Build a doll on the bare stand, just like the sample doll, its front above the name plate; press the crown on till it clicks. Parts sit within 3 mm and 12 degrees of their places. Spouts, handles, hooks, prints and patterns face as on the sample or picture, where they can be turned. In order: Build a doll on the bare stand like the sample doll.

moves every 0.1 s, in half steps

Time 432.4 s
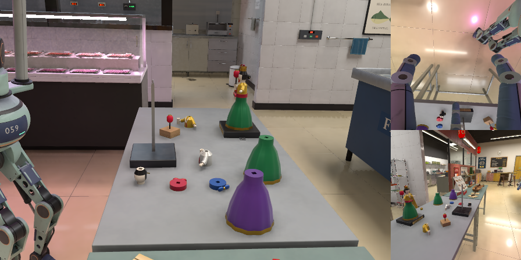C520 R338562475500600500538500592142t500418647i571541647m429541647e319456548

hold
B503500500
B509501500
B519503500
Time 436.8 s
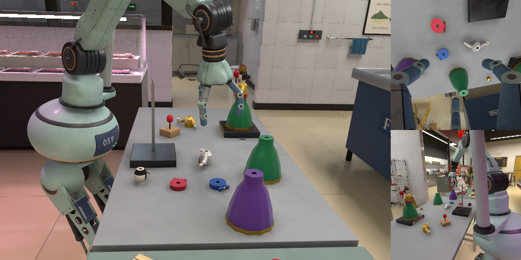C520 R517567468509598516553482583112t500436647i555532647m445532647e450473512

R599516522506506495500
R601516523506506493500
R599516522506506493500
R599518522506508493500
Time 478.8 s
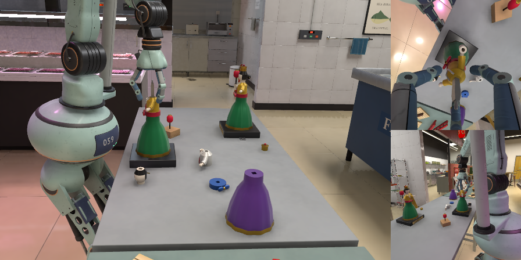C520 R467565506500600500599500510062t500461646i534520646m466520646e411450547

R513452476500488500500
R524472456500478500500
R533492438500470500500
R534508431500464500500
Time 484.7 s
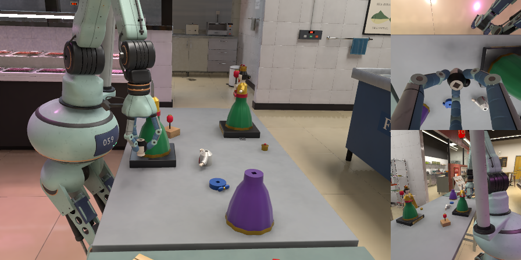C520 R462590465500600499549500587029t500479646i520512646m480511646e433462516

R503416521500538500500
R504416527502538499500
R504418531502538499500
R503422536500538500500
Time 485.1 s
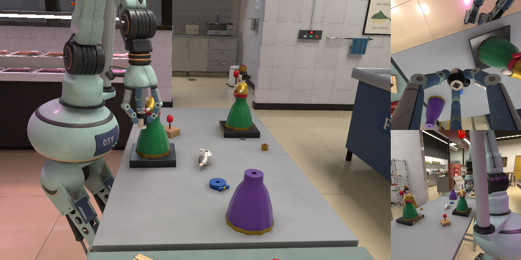C520 R463571471501600499572500569029t500479646i520512646m480511646e425455530

R504424542500538500500
R507428548503538501500
R507432552503538501500
R507434558500538500500i483488491m518490491
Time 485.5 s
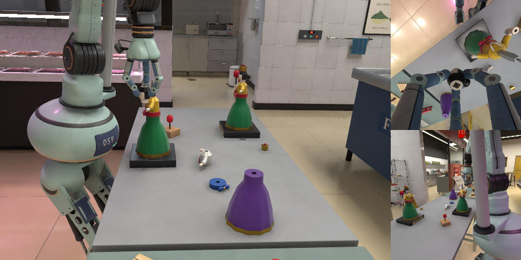C520 R464557480500600499587500548029t500479646i520512646m480511646e416451543

R507440563500536500500
R507444567502536499500
R508452569502536499500
R508458569502532499500
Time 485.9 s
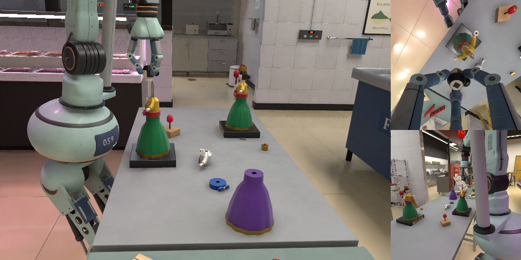C520 R465543494500600498597500522029t500479646i520511646m481512646e406450553

R506470557502520499500
R504482538502508499500
R503492516
hold
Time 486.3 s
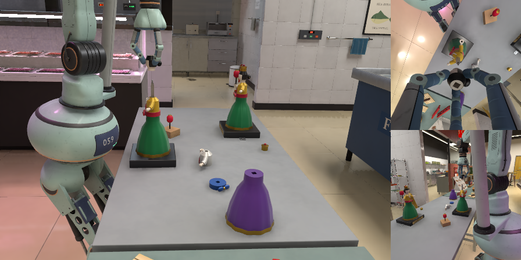C520 R466537505501600498600500510029t500479646i520511646m481512646e399450556

R500500500
hold
hold
hold
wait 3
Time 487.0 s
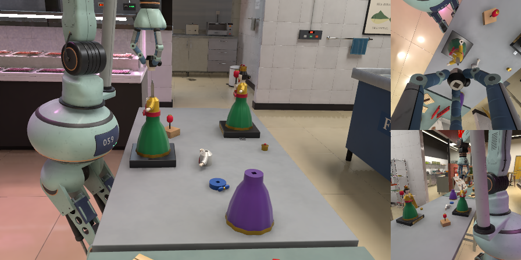C520 R466537505501600499600500510029t500479646i520511646m481512646e399450556

R503514505501502502500
R502528510501504502500
R503534507
R502534504
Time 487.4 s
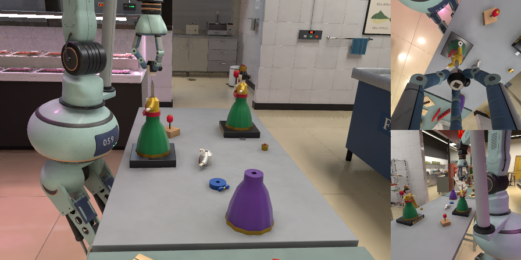C520 R467542506500600499600500508029t500479646i520511646m481512646e401450555

R500530500i482490491m517489491
R498524501
R500518500
R500516500
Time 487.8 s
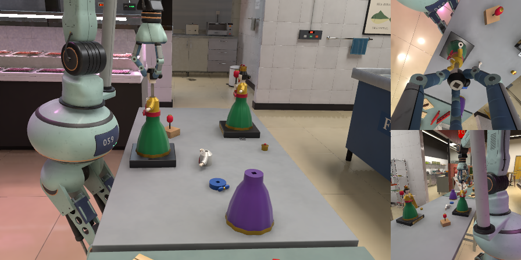C520 R467548506500600499600500508029t500479646i520512646m480511646e402450554

hold
R500502500
hold
hold
R500510500
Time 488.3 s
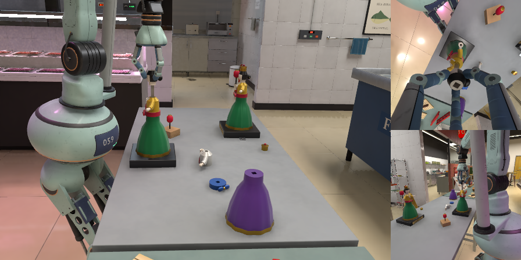C520 R467549506500600499600500508029t500479646i520512646m480511646e403450553

R500522500
R500536500
R500544500
R500536500
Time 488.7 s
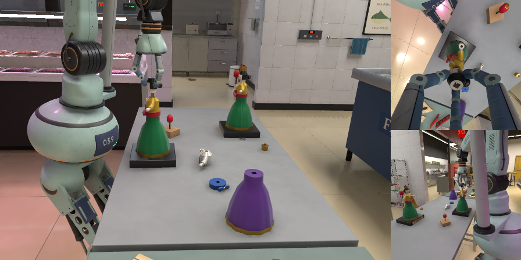C520 R467556506500600499600500508029t500479646i520512646m480511646e406450551

R500522500
R500510500
hold
hold
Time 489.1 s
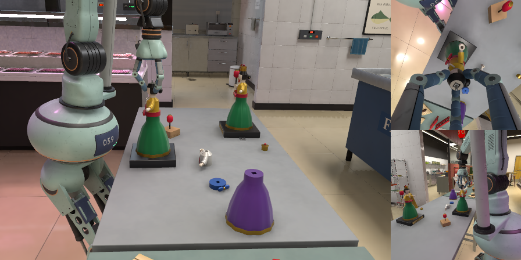C520 R467559506500600499600500508030t500478646i520512646m480511646e407450550

Rt500507497i491494496m509495496
Rt500500499i499500500m501500500
Rt500498500i502501500m498501500
Rt500496500i504502500m497502500
Rt500491500i507504500m493504500
Rt500491500i507504500m493504500
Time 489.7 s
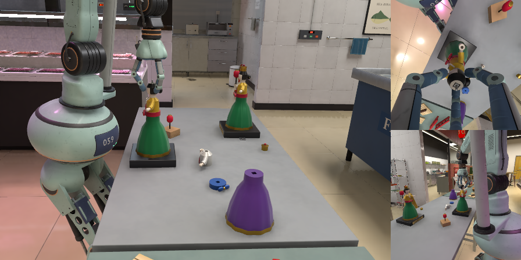C520 R467559506500600499600500508042t500471646i525515646m475514646e407450550

Rt500494500i504502500m496503500
hold
hold
hold
R500490500t500498500i502501500m498501500
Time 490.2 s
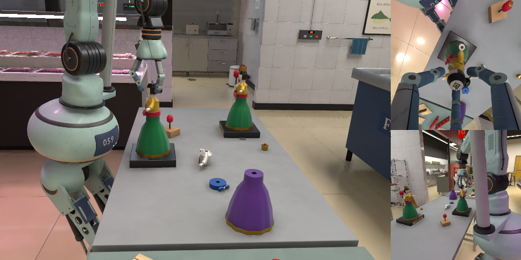C520 R467559506500600499600500508049t500468646i528516646m473516646e407450550

R500478500
R500460500m498501500
R500450504
R503458521
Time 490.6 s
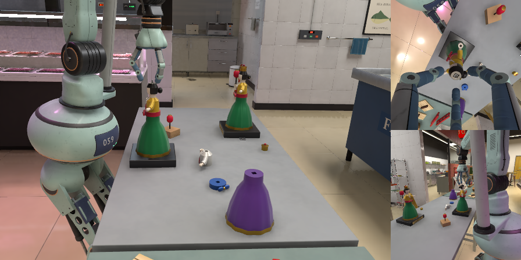C520 R467550507500600499600500508053t500466646i530517646m471517646e403450553

R508476540501496502500
R513500567501492502500
R515522585500488500500
R517534594502486499500
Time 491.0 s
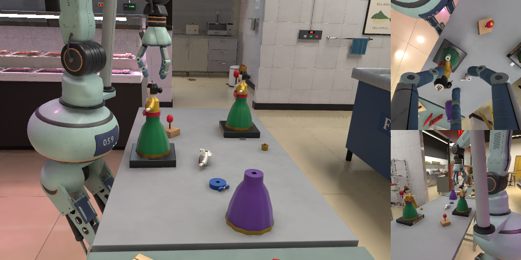C520 R470551523499600498599501515053t500466646i530517646m471517646e398450552

R517540594502486499500
R517544594502486499500
R515544594504486498500
R514548593504486500500
